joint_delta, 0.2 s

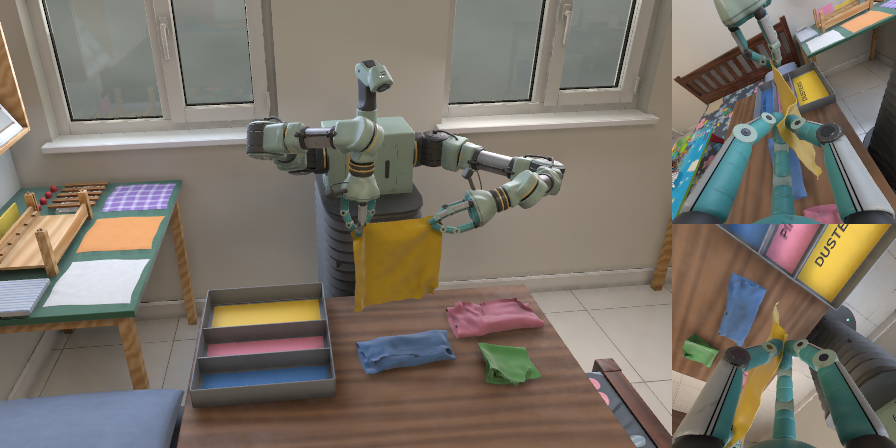R joints 120 22 -98 80 -109 125 15, 517 -115 309, 0 -5 -100, -100 1 0, 0, tips 0 -9 147, 5 4 148, -5 4 148. L joints 87 49 -74 94 -53 65 -160, 519 83 309, -1 -95 -31, -100 -2 9, 0, tips 0 9 148, 8 -2 149, -2 -5 147. Torso joints 240. Base. Camera 1727 -331 973, -88 12 -47, 14 99 -2

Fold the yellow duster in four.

R500503500502500500499535t500527482i469480471m530482471 L500498500503499495504509t500484491i478510486m514513488 B500500500
